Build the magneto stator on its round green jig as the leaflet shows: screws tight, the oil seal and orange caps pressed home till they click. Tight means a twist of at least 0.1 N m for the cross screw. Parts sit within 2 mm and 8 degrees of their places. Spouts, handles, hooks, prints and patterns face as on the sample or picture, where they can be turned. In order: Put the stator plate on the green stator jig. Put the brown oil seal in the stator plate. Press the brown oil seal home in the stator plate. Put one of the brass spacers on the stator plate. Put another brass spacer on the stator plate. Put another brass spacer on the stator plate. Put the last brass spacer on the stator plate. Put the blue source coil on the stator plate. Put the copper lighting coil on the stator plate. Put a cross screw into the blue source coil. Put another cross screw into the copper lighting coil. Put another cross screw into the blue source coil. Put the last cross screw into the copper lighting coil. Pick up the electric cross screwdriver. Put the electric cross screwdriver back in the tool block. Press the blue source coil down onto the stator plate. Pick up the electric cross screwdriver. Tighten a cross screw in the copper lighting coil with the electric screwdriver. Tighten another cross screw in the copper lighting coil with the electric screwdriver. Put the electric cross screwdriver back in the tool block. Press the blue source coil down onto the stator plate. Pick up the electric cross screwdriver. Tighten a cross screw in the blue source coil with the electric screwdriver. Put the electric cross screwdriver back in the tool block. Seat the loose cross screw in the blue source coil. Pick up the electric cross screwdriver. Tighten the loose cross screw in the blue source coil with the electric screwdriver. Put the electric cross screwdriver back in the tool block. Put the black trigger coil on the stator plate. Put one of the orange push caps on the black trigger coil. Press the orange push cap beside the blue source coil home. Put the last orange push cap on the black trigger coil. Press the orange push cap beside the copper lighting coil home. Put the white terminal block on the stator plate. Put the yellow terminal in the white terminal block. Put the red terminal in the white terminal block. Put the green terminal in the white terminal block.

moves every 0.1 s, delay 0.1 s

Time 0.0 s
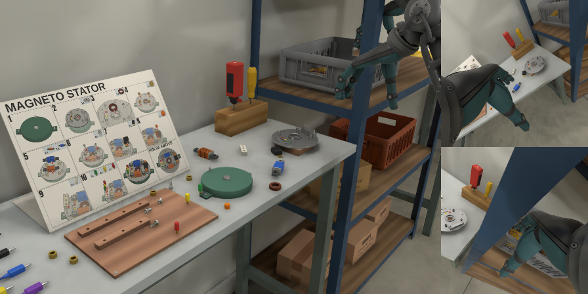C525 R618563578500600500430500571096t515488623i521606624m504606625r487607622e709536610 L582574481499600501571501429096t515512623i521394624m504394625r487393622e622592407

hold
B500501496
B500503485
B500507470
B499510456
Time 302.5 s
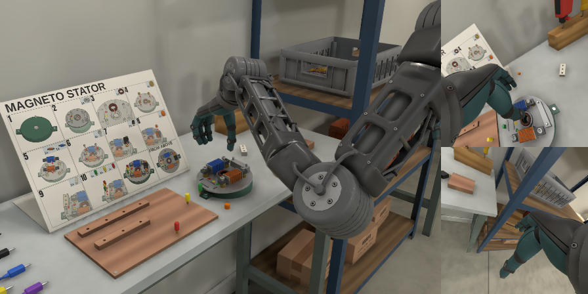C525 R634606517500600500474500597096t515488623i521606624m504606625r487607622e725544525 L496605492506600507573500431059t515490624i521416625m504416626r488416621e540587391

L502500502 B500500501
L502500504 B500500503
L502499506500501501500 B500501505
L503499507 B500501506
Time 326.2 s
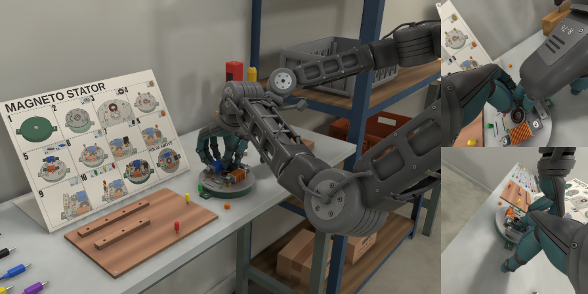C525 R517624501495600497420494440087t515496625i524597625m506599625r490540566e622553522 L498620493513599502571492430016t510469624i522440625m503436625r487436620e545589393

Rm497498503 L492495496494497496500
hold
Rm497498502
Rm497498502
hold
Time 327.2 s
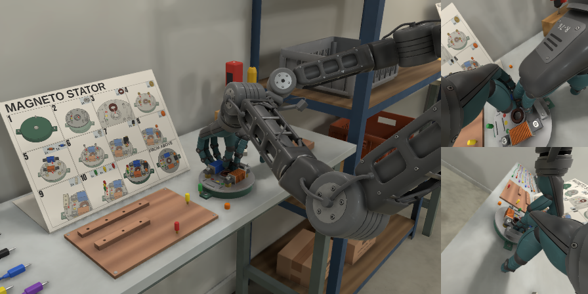C525 R517624501494600497420494440086t515496625i524597625m506598626r490540566e622553522 L498620493505599510572503430016t512468624i522439625m503435626r486435621e547592388

L497495493508497509500
Lt516462479m501517492r500507498
hold
Lt516463481m501518492
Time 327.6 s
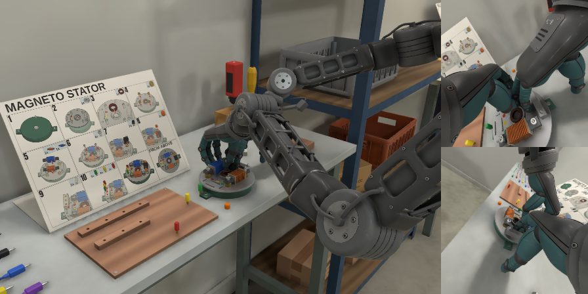C525 R517624501494600497420494440086t515496625i524597625m506598625r490540566e622553522 L498620492498599516571512431015t512466623i522438625m502434626r486434621e549594384

Rm499498501
hold
L494494496500498501500
L494494496497498498500
Rm499497502 L493493497495497496500
L492492497494497495500
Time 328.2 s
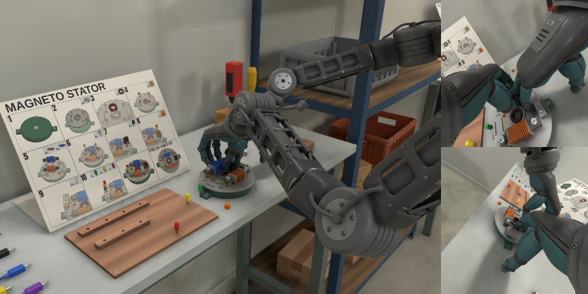C525 R517624501494600497420494440086t515496625i524597625m506598625r490540566e622553522 L498620492502599513571508430015t512467623i521438625m502434626r486435621e548592387

L492492497495497496500
L493492496497497498500
hold
hold
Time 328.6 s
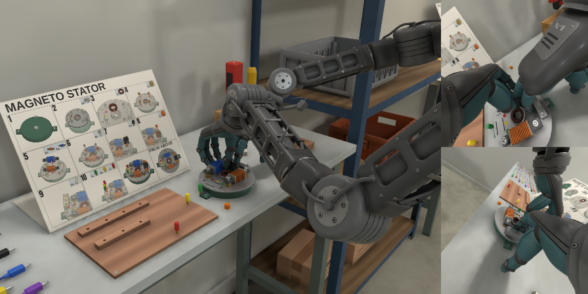C525 R517624501494600497420494440087t515496625i524597625m506598625r490540566e622553522 L498620493508599507571499430016t512468624i521439625m502435626r486436621e546591390

Rm498496502 L494491495
L493490495
L493489495t509459478i498524489m502515493r502506499
hold
Rm499496501 L494489496
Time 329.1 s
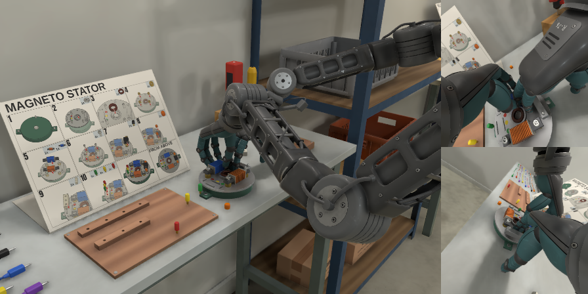C525 R517624501494600497420494440086t515496625i524597625m506597626r490540566e622553522 L497620492507599507572499431015t514468624i527441624m503435626r487435622e546591390

Li493520490m502515493r501507498
hold
hold
L498490499t505458477i489518492
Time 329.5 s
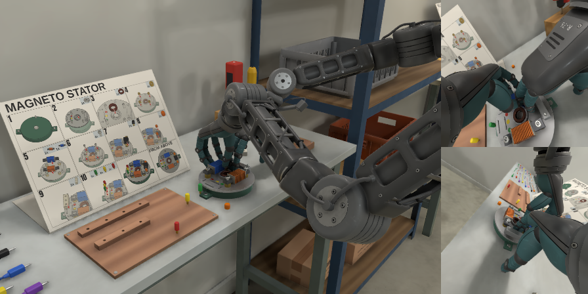C525 R517624501494600497420494440086t515496625i524597625m507597625r490540566e622553522 L497620492507600507573500432015t516469624i531442624m505436626r487436622e546591390

hold
hold
L494493497i497521490
Rm498495502 L494496496
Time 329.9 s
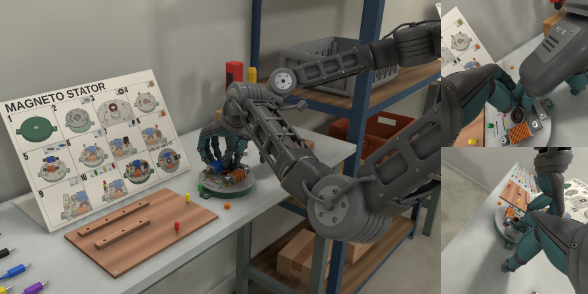C525 R517624501494600497420494440087t515496625i524597625m506598625r490540566e622553522 L498619493507599507572500431015t510468624i521441624m504435626r487435622e547591390

L493498495
L492500494
Rm498494502 L492501494
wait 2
Lt507477492i501510496m500507498r500503499
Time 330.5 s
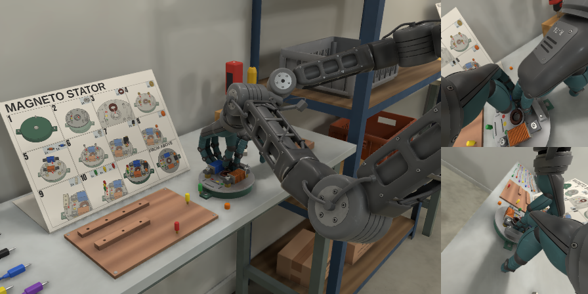C525 R517624501494600497420494440086t515496625i524597625m506598625r490540566e622553522 L498620493508599508572500430015t508469624i519442624m504436625r487436622e547591390

Lt500499500i500500501m500501500r500500501
L493501493t500502500i499498500m500498500r500498500
Lt499503500i498495500m500496500r500495500
Lt502510499i499487500m500489499r500489499
Rm498494502 Lt506513500i500481501m500489500
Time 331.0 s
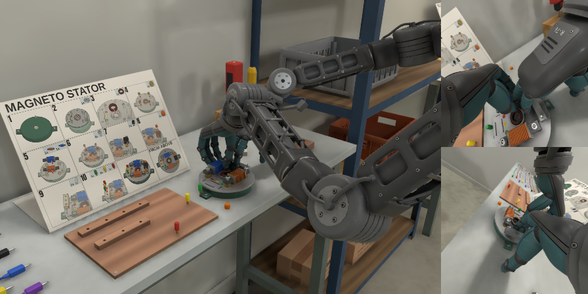C525 R517624501494600497420494440086t515496625i524597625m506598625r490540566e622553522 L498620493507599508572500431021t507473624i520441623m504433625r487433622e547591390

Lt507511500i500478501m500495500
Lt505503501i501487501r501499500
Lt502498500i501500500
Rm498500501 Lt501497500i501505501
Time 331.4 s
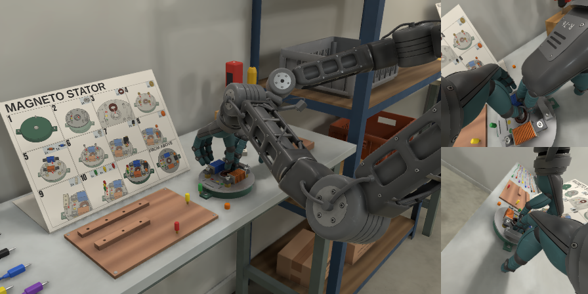C525 R516624500494600497420494440084t515496625i524597625m506593626r490540566e622553522 L496620492507600507573500432046t514484624i520420625m504426625r487425621e546591390

Rm498501501
Rm498501501
Rm498502502 Li500501500
Rm498502502
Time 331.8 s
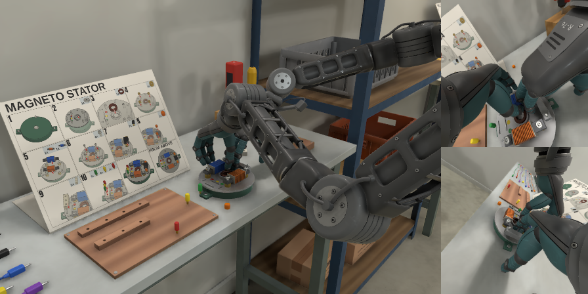C525 R516624500495600498420494440085t515496625i524597625m506595625r490540566e622553522 L496620492507600507573500432041t515481624i521425625m504426625r488425621e546591390

Rm498502502
Rm498503502
hold
Rm498504502
Rm498505502
hold
Rm498506502
L500501497
Rm498506502
Rm498507502
hold
Rm498508502
L501499498
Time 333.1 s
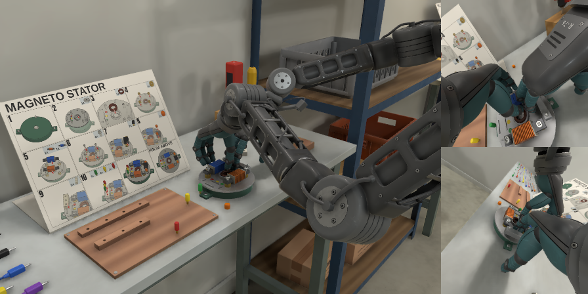C525 R517624501495600498420495440085t515496625i524597625m506595625r490540566e622553522 L496620491507600507573500432041t515481624i521425625m504426625r488425621e547591390

R503515498m498508502 L501493498
R503514498m498509502 L500485498
R503513498 L498480497
R503512498m498510502 L496480494
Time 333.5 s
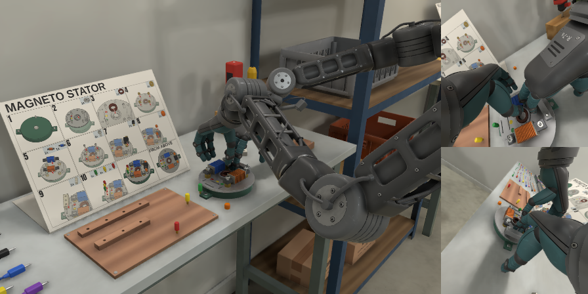C525 R517624501495600498420495440085t515496625i524597625m506596625r490540566e622552522 L496614491507600507573500432041t515481624i521425625m504426625r488425621e545590390

R502510497 L491485489
R502508497m498510501 L488491485
R502505497 L487495484
R501503497 L489497486
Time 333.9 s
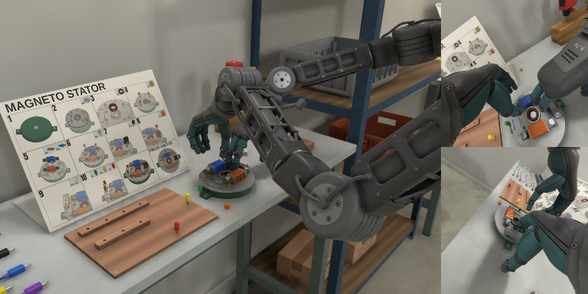C525 R517624501497600499420497440087t515496625i524597625m505598626r490540566e622552522 L492609486507600507573500432041t515481624i521425625m504426625r488425621e543589387

R500503497 L493499492
Rm500507499 L497500497
hold
hold
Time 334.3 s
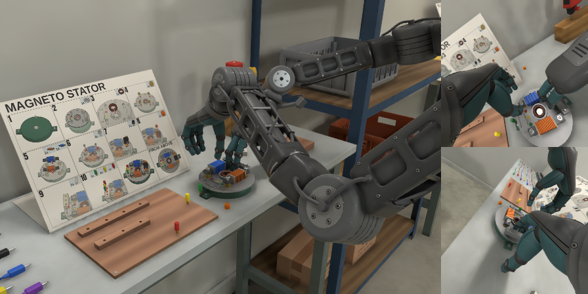C525 R517623501498600499420498440087t515496625i524597625m505599626r490540566e621551522 L490609484507600507573500432041t515481624i521425625m504426625r488425621e542588386

Rm500506499
Rm501505499
hold
Rm501504499 L499500500
hold
Rm501503499
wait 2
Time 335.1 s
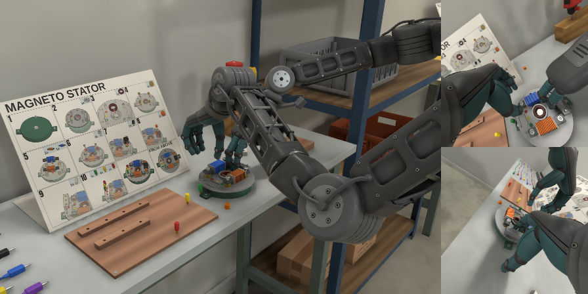C525 R517624501498600499420498440087t515496625i524597625m506599626r490540566e621551522 L490609484507600507573500432041t515481624i521425625m504426625r488425621e542588386

Rm500503499 Lt500500501i500499501
Lt500507502i499491502m500509497r500505498
Lt500518502i497480501m501522480r501522487
Rm500503500 Lt500526499i495474498m502529461r502533467
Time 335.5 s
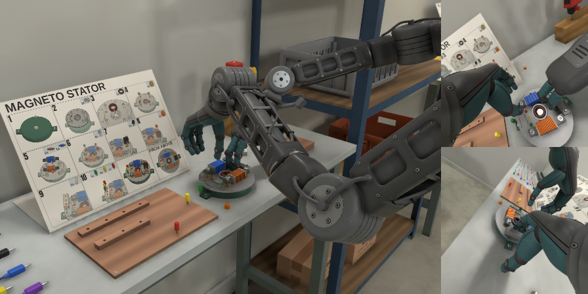C525 R517624500499600500420499440087t515496625i524597625m507598625r490540566e621551521 L490609484507600507573500432045t515485625i520419627m504431623r488429620e542588386

Lt500523497i495479496m502519456r502527454
Rm500502500 Li497489497m501507472r501511461
Lr501502482
Lm500500497r500501494
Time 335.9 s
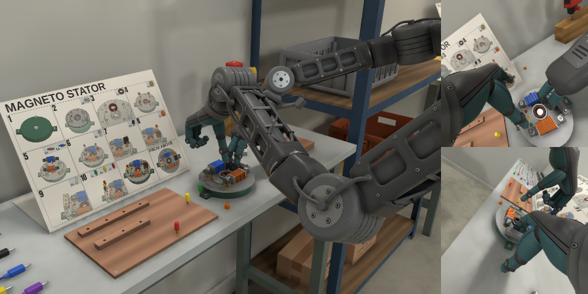C525 R517624500499600500420499440087t515496625i524597625m507598625r490540566e621551521 L490609484507600507573500432070t515511623i515396624m506456577r490460571e542588386

Rm499502501 Lm500500498r500500497
R500501499 L500501499t500489501i500511501
R500498499 L499502499r500499498e498498497
R500496499 L499503499t500486501i500513501
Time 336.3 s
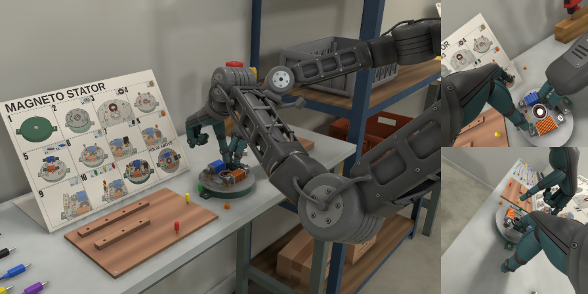C525 R517624500499600500420499440087t515496625i524597625m506598625r490540566e621551521 L490609484507600507573500432062t515506624i515402625m506456574r490460567e542588386

R499495499m500501500 L499502499t500488500i500513500
R499494500 L500503500501500499500t500488500i500513500
R500493501m500499500 L500503500t500488500i500512500
R500494500 L499503499t500489500i500512500
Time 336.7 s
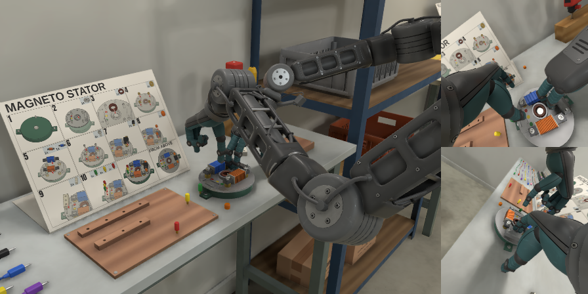C525 R517621500500600500420500440087t515496625i524597625m506599626r490540566e621549522 L489610484507599508573500432039t515491624i515418625m506456574r490460566e542588385

R499495499m500498500 L499502499t500490500i500512500
R498496497 L499503499t500491500i500511500
R498496496500501500500 Lt500491500i500505500
R498497496 L500502500t501501500
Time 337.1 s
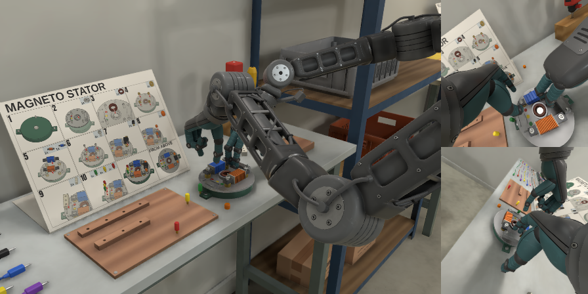C525 R516619499500600500420500440086t515496625i524597625m506598626r490540566e620548522 L489611484508599508573500432020t515478625i515431625m506456574r490460566e542588385

R498497497 L500503500501500499500t501489497i501513497m500500499r500500499
R497497497 L500503499t500497500i500502500m500501500r500500499
R497497497 L499502499t500486497i501511497m500500499r500500499
R497498496 L499502500t499502501i499495501m500500501r500500501
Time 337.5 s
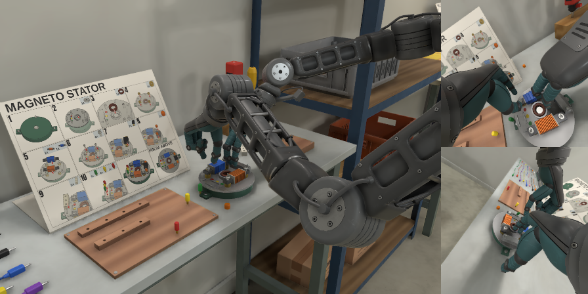C525 R515618498500600500419500441086t515496625i524597625m506598626r490540566e619548521 L489612483508599509573500432009t515471624i516438625m506457574r490460565e542589384

R497499495 L499503500t500503501r500500501
R496500495 L500503499
R496500495e495497496 L500503499501500499500
R496500495
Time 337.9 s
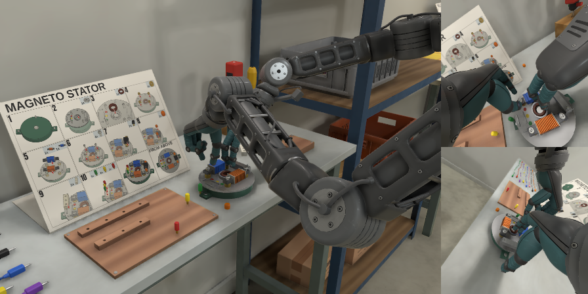C525 R514617496500600500419500441086t515496625i524597625m506598626r490540566e618547520 L489614483508599509573500432012t515472624i515435625m506456575r490460566e543589384

R496500495 L499502500
R497501495 L499503500
R498501495 L500503499
R498502497 L500503499
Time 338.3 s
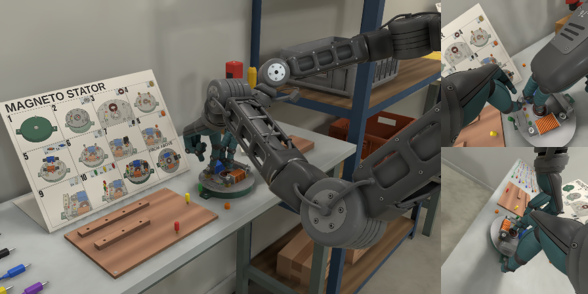C525 R512617494500600500419500441086t515496625i524597625m506598626r490540566e616547518 L488614483509599510573500432012t515473624i515435625m506456575r490460566e543589384

R498503498
R498503498 L499503499
R499503498 L500503499501500499500
R499503498 L500503499
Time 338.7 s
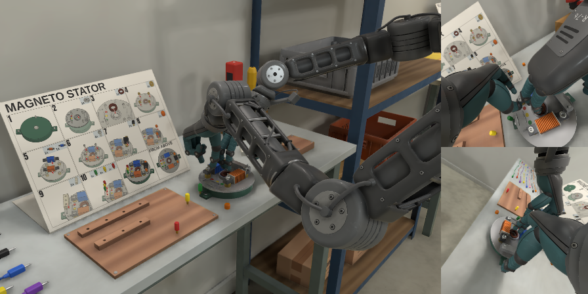C525 R512619493500600500419500441086t515496625i524597625m506598626r490540566e615548517 L488616483509599510573500432012t515473624i515435625m506456575r490460566e543589383

R499503498 L500502500
R499502498
hold
L500500500
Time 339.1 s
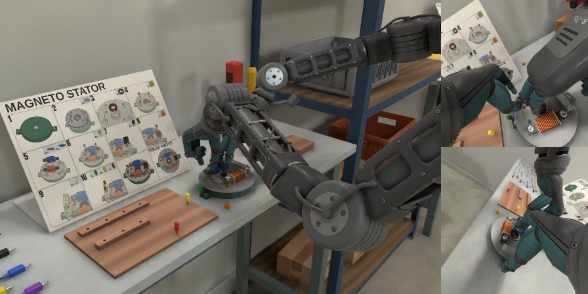C525 R511620492500600500419500441086t515496625i524597625m506598626r490540566e615548516 L488616483510599511573500432012t515473624i515435625m506456575r490460566e543589383

hold
hold
hold
hold
L500500501
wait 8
R498502501 L500501500
R497504501 L501503501500499500500
R498504500 L501506501
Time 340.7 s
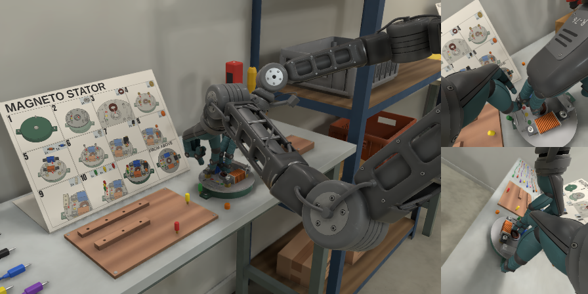C525 R511620492500600500419500441086t515496625i524597625m506598626r490540566e614549515 L488617483510599511573500432012t515473624i515435625m506456575r490460566e543590384

R500505500 L500508500
R500506500 L500508500
R501508500 L500508500
R502510500 L500507499
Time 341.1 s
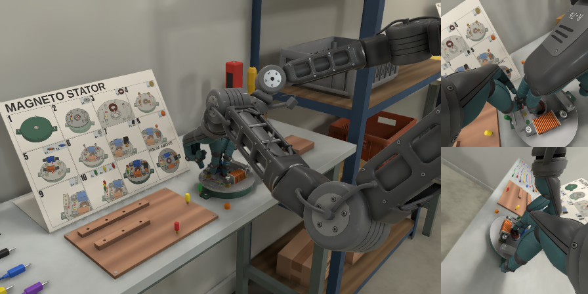C525 R510621492499600500420499441086t515496625i524597625m507596625r490540566e614550515 L488620483510599511574500432012t515473624i515435625m506456575r490460566e544590383

R503513500 L500506499
R504515500m499502501 L501504499
R505517501
R505518501m498504503
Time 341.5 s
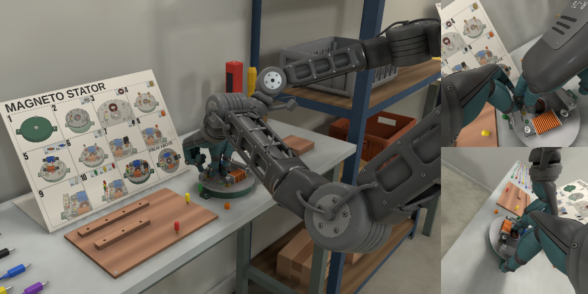C525 R510622492497600498420496441085t515496625i524597625m507595623r490540566e615551515 L488622483510599511574500432012t515473624i515435625m506456575r490460566e545590383

Ri499500500 L501501499
R506517501m497505504
Rm497506504
hold
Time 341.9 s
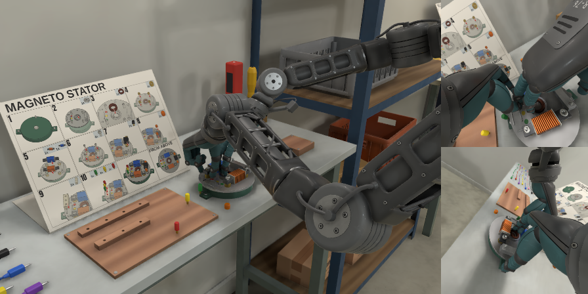C525 R510622492495600498420495440085t515496625i524597625m507595623r490540566e616552515 L488622483510599511574500432012t515473624i515435625m506456575r490460566e545591383

Rm497507504
R505518500m496507504
Rm496508504
hold
Rm496509504 L502500498
Rm495510504
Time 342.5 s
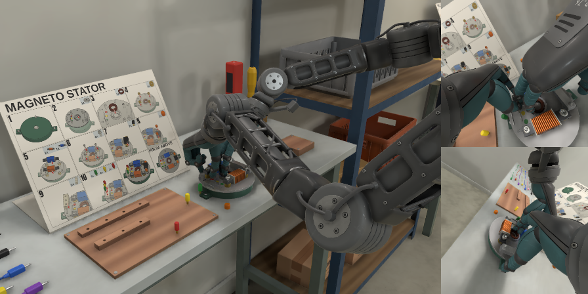C525 R510622492495600497420494440085t515496625i523597625m507595625r490540566e616552516 L488622483510599511574500432012t515473624i515435625m506456575r490460566e545591383

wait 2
Rm495511502
Rm494512502
hold
Rm494513502
Rm494513501
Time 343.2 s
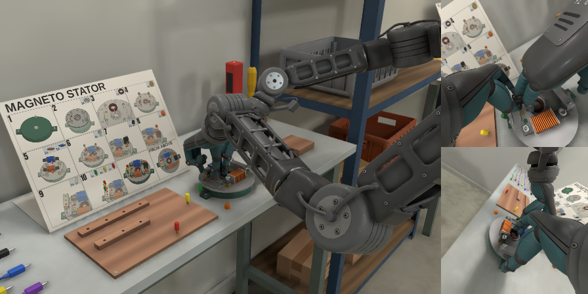C525 R510622492494600497420494440085t515496625i523597625m507596625r490540566e616552516 L489622483510599511574500432012t515473624i515435625m506456575r490460566e545591383

hold
Rm493514501
Lt500494500i500504500
R504518500m493514501 L499500498
R503517500 Lt500494500i500504500
L499500499t500495500i501504500
Lt500495500i501504500
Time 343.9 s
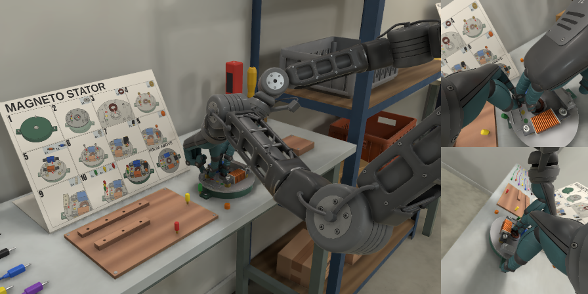C525 R510622492495600497420494440086t515496625i523597625m506597625r490540566e616552516 L488622483510599511574500432005t515467625i515438625m506456575r490460566e545591383

Lt500492497i501507498m500500499
Rm494514501 Lt503475489i504522490m500500497r500500497
Lt505461479i507535480
Lt506458475i507539475m500500497r500500497
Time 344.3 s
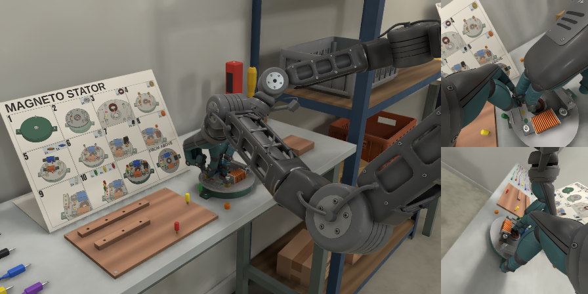C525 R510622492495600497420494440086t515496625i523597625m506597625r490540566e616552516 L488622483510599511574500433001t516465624i519441625m506456572r490460564e545591383

Lm500500497r500500497
Lt506459476m500500497
Lm500500497r500500497
Lm500500497r500499497
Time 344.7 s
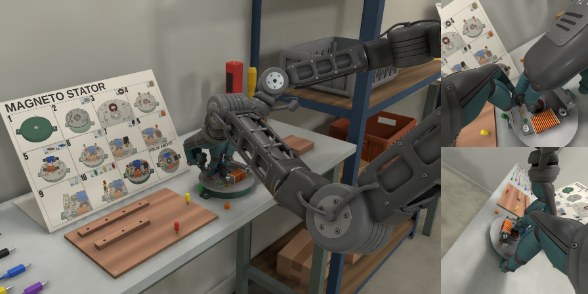C525 R510622492495600497420494440086t515496625i523597625m506597625r490540566e616552516 L489622483510599511574500432000t515464624i516441625m506456569r490460561e545591383

hold
Rm494514501 Lt507459476m500500497r500499497
hold
Lm500500497r500499498
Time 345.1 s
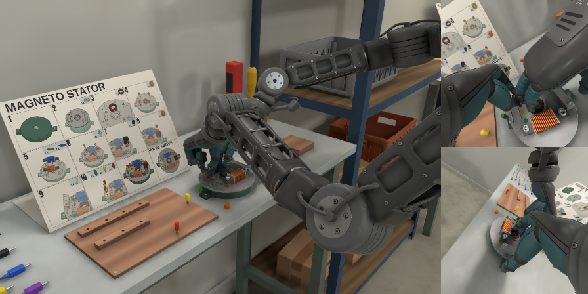C525 R510622492495600497420494440086t515496625i523597625m506597625r490540566e616552516 L489622483510599511574500432000t515464624i516441625m506456565r490459557e545591383

hold
hold
Lm500499499r500499499
hold
Rm494515501
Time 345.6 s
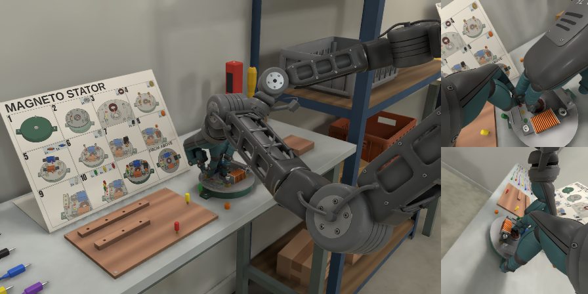C525 R510622492495600497420494440086t515496625i523597625m506597625r490540566e616552516 L489622483510599511574500432001t515464624i516441625m506455563r490457556e545591383

L499499499
L499497499
L499495499
L499494499
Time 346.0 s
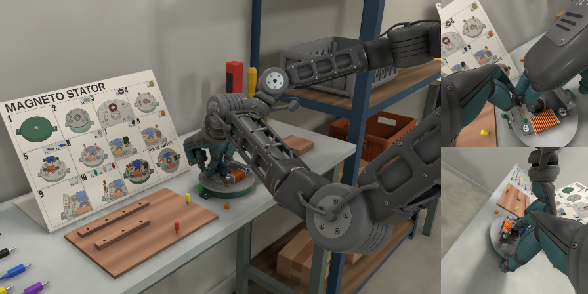C525 R510622492495600497420494440086t515496625i523597625m506597625r490540566e616552516 L489622483510599511574500432001t515464624i516441625m506455563r490457555e545591383

hold
hold
Rm494515500
R502517499
hold
